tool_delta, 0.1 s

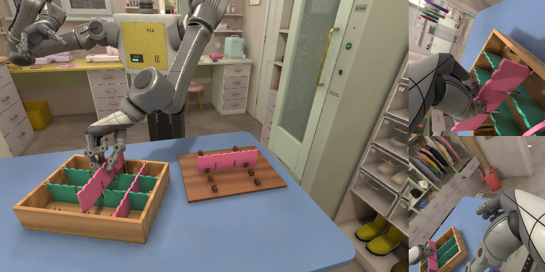R -547 109 818, 67 42 -61, -72 20 -66, 104, tips 9 -10 133, 25 112 135, 7 113 135, -11 113 131. L -244 340 446, -10 89 -45, 99 4 -13, 1, tips 17 -41 134, 25 -58 136, 7 -58 135, -11 -46 60. Base. Camera 454, 1 49 87, 100 -1 0

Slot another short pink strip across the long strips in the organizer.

R500500500 L505500509500500500499t501490497i498507498m500505498r500500500 B500500500
